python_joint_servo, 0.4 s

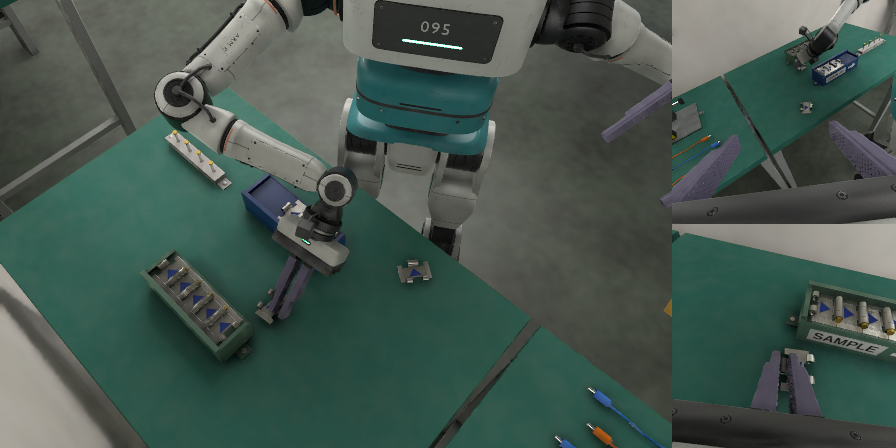R joints 74 34 -99 110 -152 91 109, 541 -186 883, 64 -29 -72, -41 -91 0, 12. L joints -23 57 72 126 123 -99 148, 298 343 1152, 45 -65 -61, -84 -53 -6, 128. Torso joints 391. Base. Camera 873 0 1790, -50 -12 -86, -22 98 -1
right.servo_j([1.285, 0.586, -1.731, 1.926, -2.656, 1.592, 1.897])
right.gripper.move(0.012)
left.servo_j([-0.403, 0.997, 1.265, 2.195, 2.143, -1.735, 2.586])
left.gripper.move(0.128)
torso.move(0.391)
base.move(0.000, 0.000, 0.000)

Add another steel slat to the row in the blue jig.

right.servo_j([1.389, 0.857, -1.786, 2.163, -2.669, 1.309, 1.624])
right.gripper.move(0.000)
left.servo_j([-0.403, 0.995, 1.266, 2.196, 2.143, -1.736, 2.586])
